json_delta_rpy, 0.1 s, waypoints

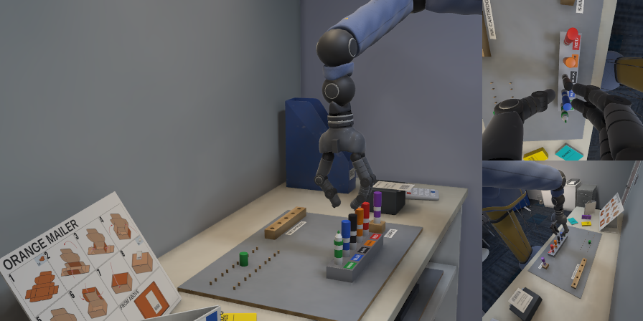R 609 -298 166, -7 5 -100, -95 31 8, 29, tips 0 -24 176, 15 26 178, -15 27 177. Base. Camera 586 1161 603, 18 -96 -23, -98 -18 -3

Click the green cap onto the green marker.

{"arm": {"position": {"x": 69.1, "y": 17.8, "z": 24.5}, "rotation": {"roll": -0.6, "pitch": -0.1, "yaw": -5.8}, "grip": 0.14, "thumb": {"thumb_x": 0.0, "thumb_y": 0.7, "thumb_z": -0.1}, "index": {"index_x": 0.0, "index_y": -3.4, "index_z": -0.3}, "middle": {"middle_x": 0.0, "middle_y": -3.8, "middle_z": -0.3}}, "base": {"forward": -0.1, "left": -0.1, "turn_left": -0.1}}
